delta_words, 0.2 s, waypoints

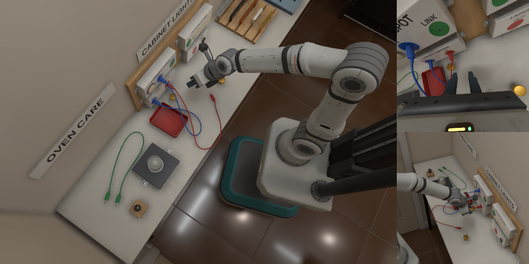R 37 934 509, -49 87 13, 68 28 67, 26. Base. Camera 1036, 6 95 31, 100 -6 0

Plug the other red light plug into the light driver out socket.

R right 58 near 15 tipaway 7 cw 13 tipright 9 B499500500
